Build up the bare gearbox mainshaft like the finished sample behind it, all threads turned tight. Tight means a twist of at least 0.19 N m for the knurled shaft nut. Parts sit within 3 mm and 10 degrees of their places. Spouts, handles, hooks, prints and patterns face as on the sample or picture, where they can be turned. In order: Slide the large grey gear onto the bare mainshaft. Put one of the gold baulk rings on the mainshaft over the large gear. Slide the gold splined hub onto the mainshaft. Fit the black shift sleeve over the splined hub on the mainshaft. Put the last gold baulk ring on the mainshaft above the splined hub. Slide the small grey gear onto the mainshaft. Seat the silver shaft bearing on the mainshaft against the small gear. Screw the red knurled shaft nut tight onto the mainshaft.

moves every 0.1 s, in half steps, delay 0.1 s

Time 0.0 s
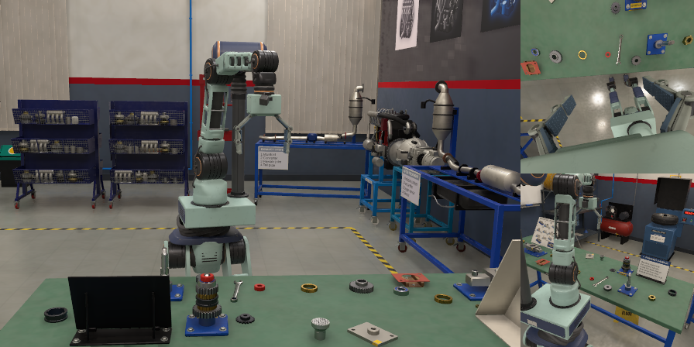C509 R500548668501600500403501474138e460484745

hold
B504499494
B515497479
B527494461
B535492450
B535492450
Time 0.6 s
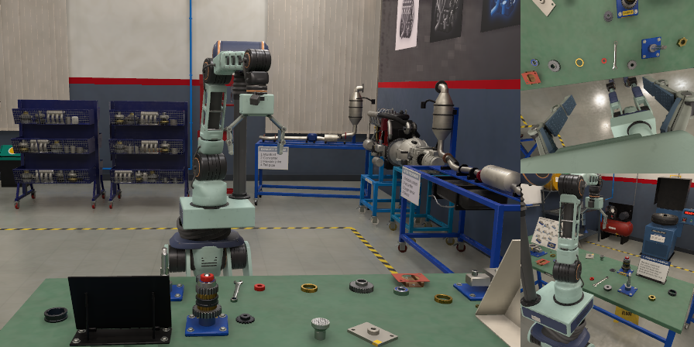C509 R492547656501600499402501482138e458484739

B527494461
B514497480
hold
hold
hold
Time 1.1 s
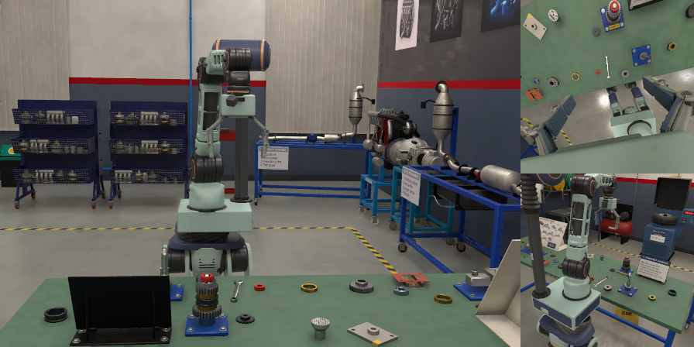C509 R482547643501600500400501491138e455484726

hold
hold
hold
R514510503500502500460
R530522503500506500500
R549536508500508500500
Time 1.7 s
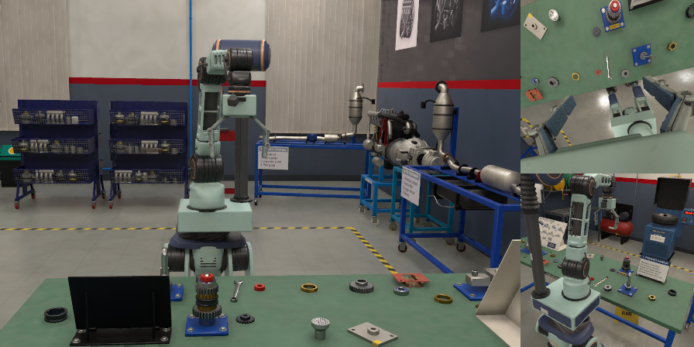C509 R483548643501600500400501491138e455484726

R563546509500512500500
R579558511500514500500
R587564512500514500500
R590566514500512500500
R592566514500514498500
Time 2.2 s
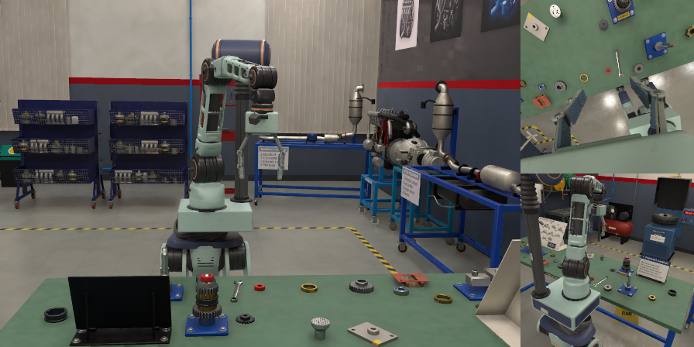C509 R501562646500600500400500503098e460485723

R590566514500514498500
R590568514498514500500
R589566512498512500500
R592564514500512498500
R592566514500514498500
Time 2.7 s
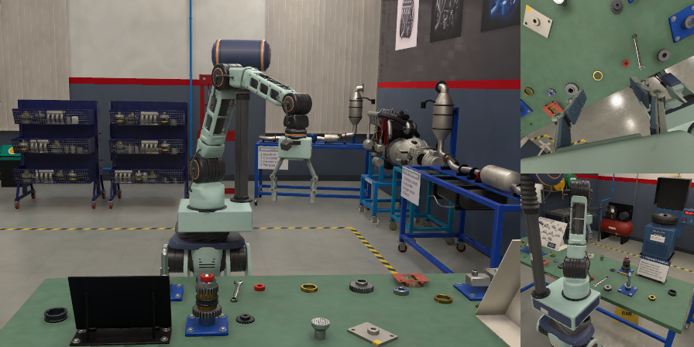C509 R526580649499600500401499515098e471490715

R591568512500514498500
R589568512500514498500
R587568512498514498500
R587570512498512498500
R585572513500512498500
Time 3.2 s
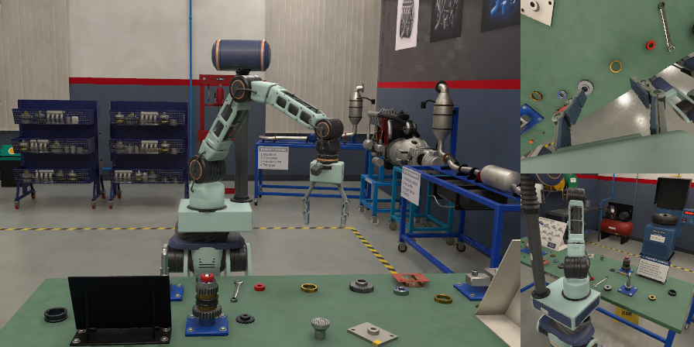C509 R550599653500600500404499529098e488500707

R581576511500514498500
R577580511500514498500
R573584512498514498500
R565586510498512498500
R549582508500510498500
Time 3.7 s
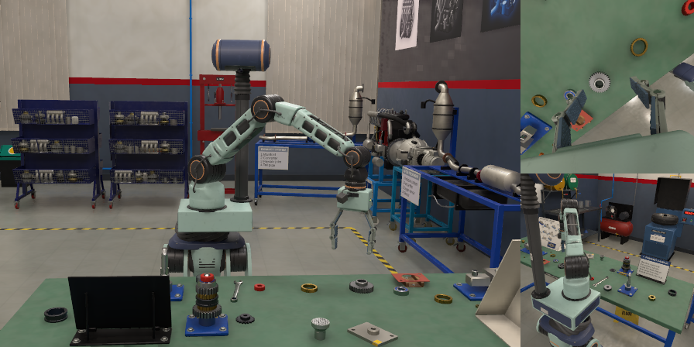C509 R572620656499600500409499541098e506517702

R532572503500508498500
R516552501
R506536499500502498500
R502518500
hold
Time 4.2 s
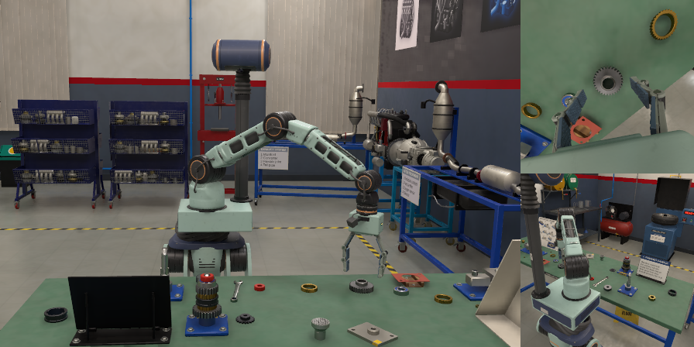C509 R580637658500600501411500546098e514529700

R500498500
hold
hold
hold
R498512500
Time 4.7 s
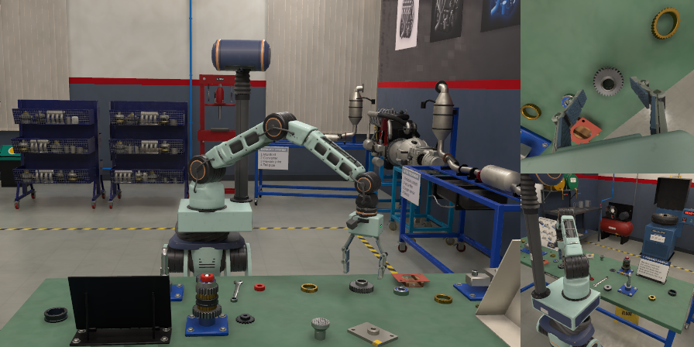C509 R581638658500600500411500546098e514529700

R498524500
R498534502
R498536502500502500500
R498532502
R498522500
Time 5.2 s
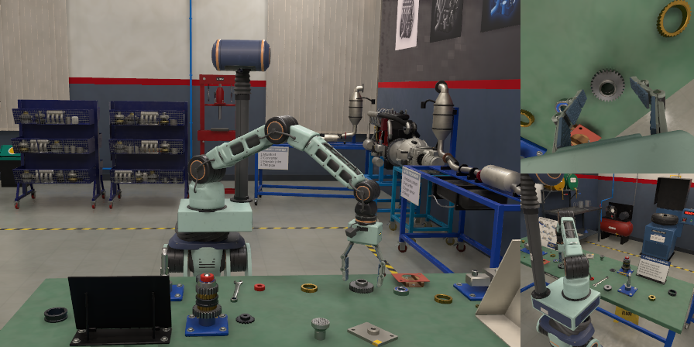C509 R580645658500600500412500547098e515532699

R498512500498500498500
hold
R500498500500500500500
hold
hold
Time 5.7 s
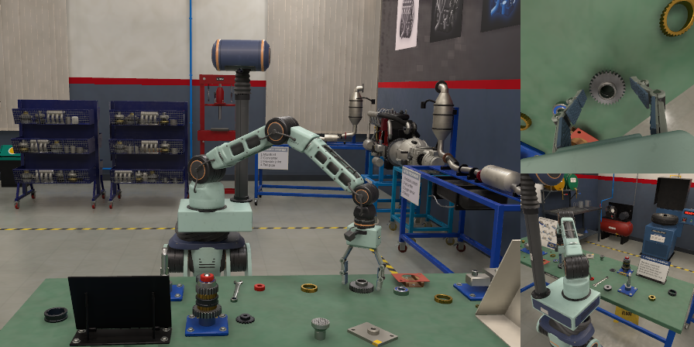C509 R580647658501600500412501547098e516532699

R500500502500500500460
R500500500500500500460
R500500500500500500460
R500500500500500500460
R500500500500500500460
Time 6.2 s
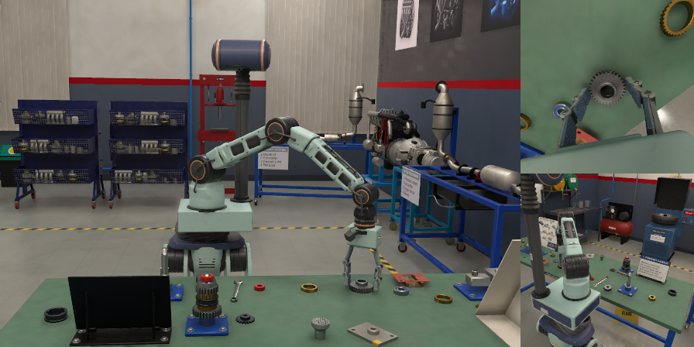C509 R580647658501600500412501547076e516533699

R500500500500500500490
R500500500500500500490
R500500500500500500490
R500498500
R500484500
R500464500
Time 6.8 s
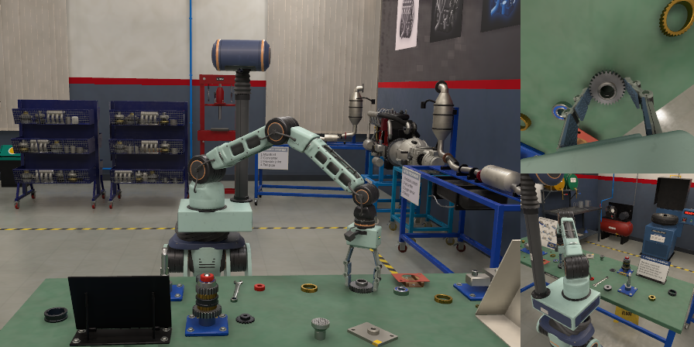C509 R580647658500600500412500547075e516533699

R502436500
R500414500
R488402499500498500500
R470398497
R445408493
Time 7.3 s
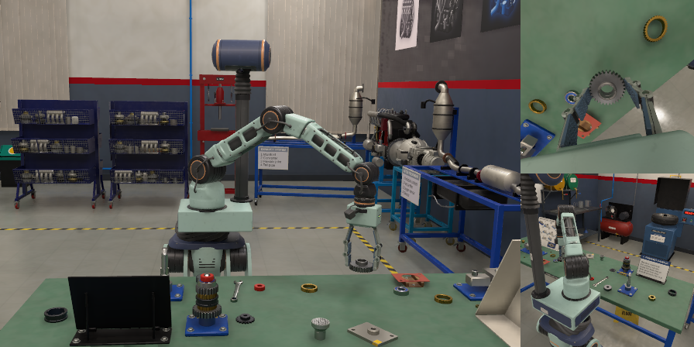C509 R578627658501600500411501546075e511524701

R423424491500500500500
R405444490
R397460489500498502500
R392474487
R390484488
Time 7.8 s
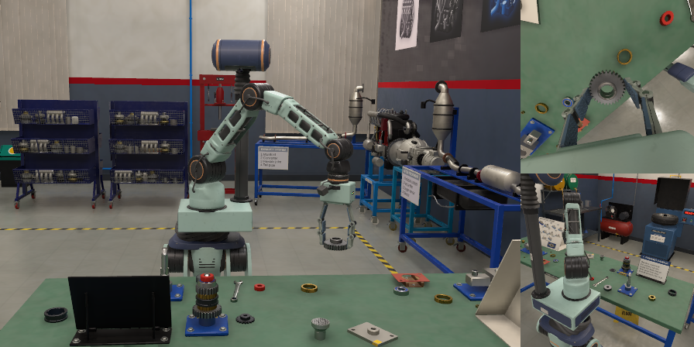C509 R555612655501600499411501545075e495505706

R388488488
R390488488500498500500
R390486488
R390486488
R390488488
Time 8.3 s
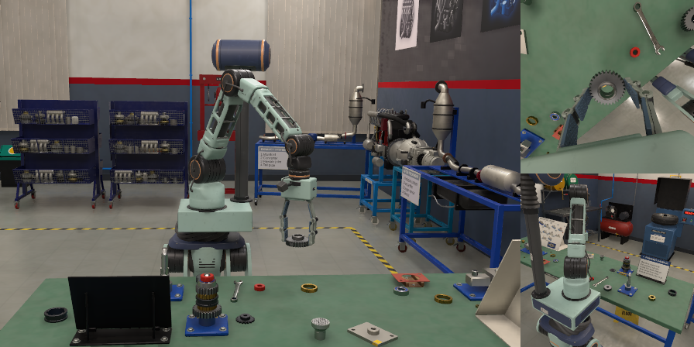C509 R525609651502600499410502544075e478494710

R391488490
R390488488500498502500
R390488488
R390488488
R393488489
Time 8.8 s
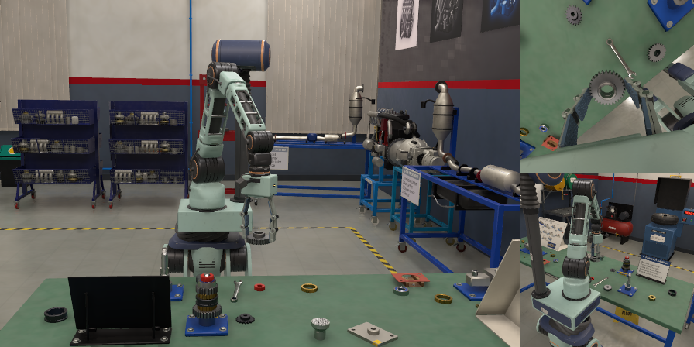C509 R495606648501600499410502544075e465489715

R390488488
R390488488500498502500
R393488489
R393488489
R390488488
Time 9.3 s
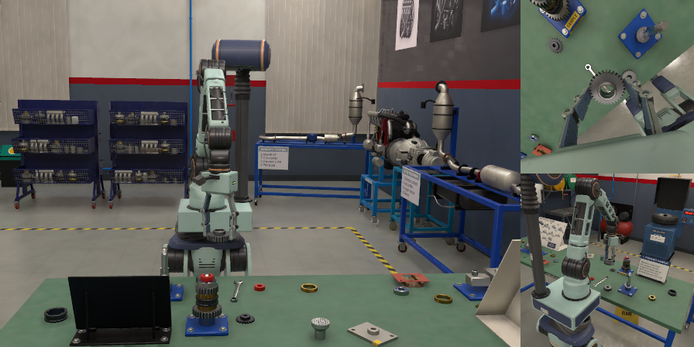C509 R465604645501600499410501543075e456486718

R390488488
R394490487500498502500
R396494487
R409504490
R429514492
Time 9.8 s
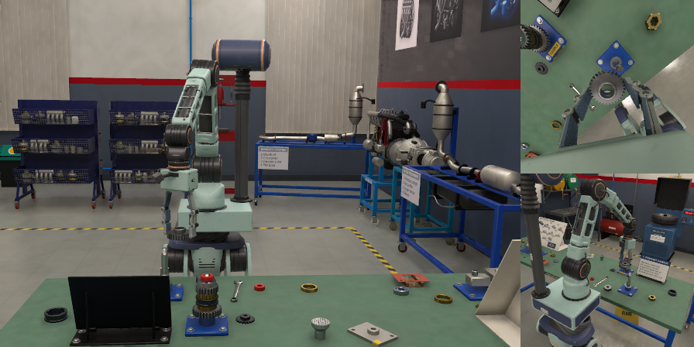C509 R436602641501600499409501542075e449487716

R459520496
R484522499
R498514500
hold
hold
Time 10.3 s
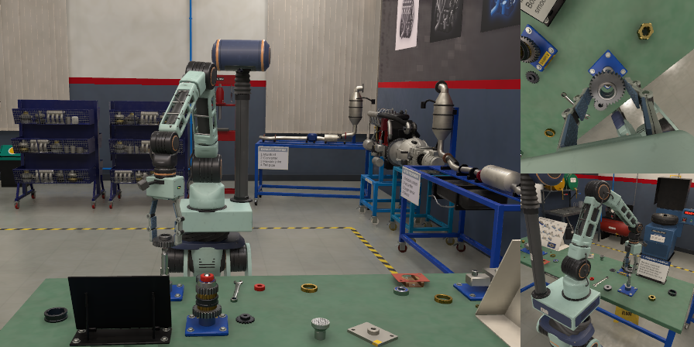C509 R428607640500600499409500542075e447488711

hold
hold
R496510500
R494528499
R496546498
R500556500
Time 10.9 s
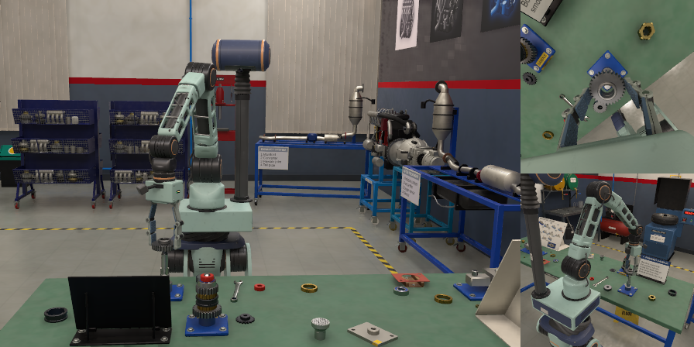C509 R427612640500600499409500542075e447489709

R500554502
R500546502
R500534500
R500524500
R500522500
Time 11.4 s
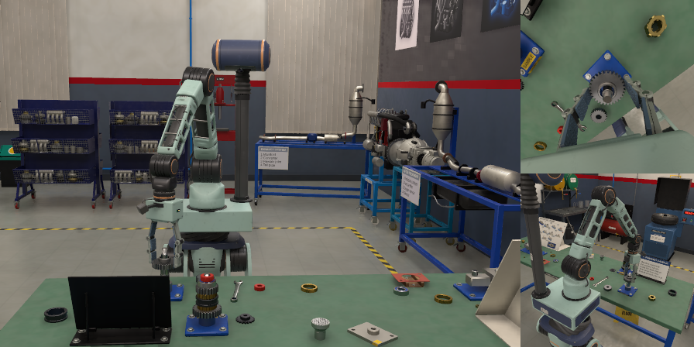C509 R427625640500600499409500542075e446493701

R500528502
R500538500
R500544502
R502534500
R500522500
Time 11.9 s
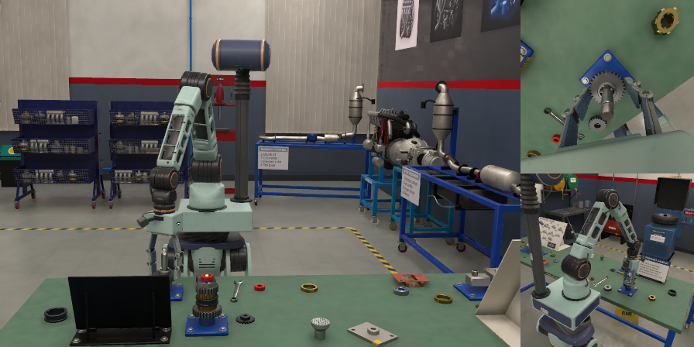C509 R427635640500600499409500542075e445497695

R500508500
hold
hold
R500502500500500500513
hold
hold
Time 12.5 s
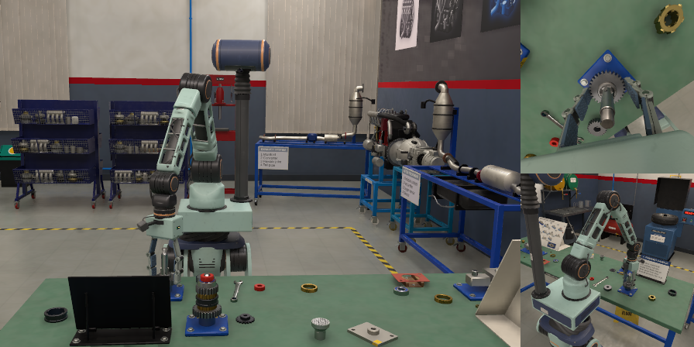C509 R427637640500600499409501542075e445499692

hold
hold
hold
R500490500
R500474500
R500454500
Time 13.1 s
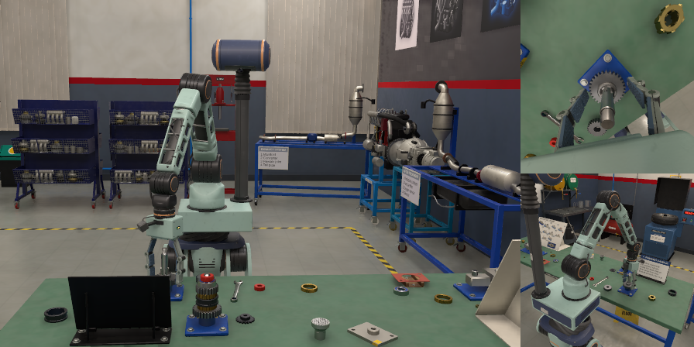C509 R427637640500600499409500542088e445499693

R500436500
R500418500
R500400500
R518404502
R551422506
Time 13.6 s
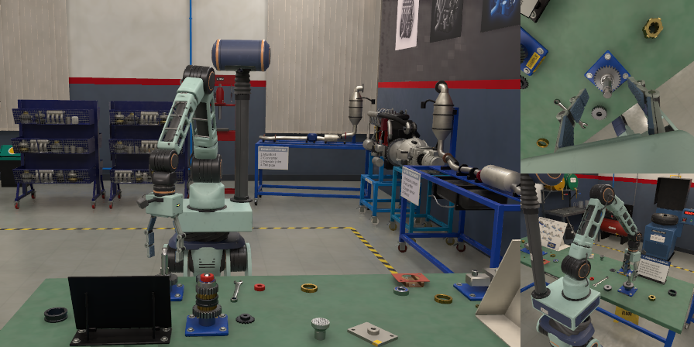C509 R428618640500600498409501542088e446491705

R581454509
R600486513502498500500
R606506515
R610512512
R608512513
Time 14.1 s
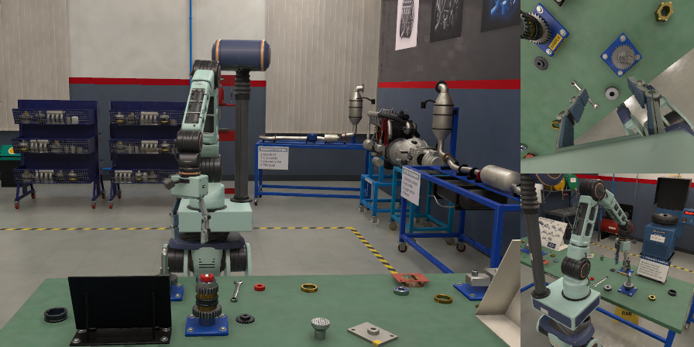C509 R449607643500600499409500541088e452487715

R610512514
R608512515
R608512515
R608512513
R610512512
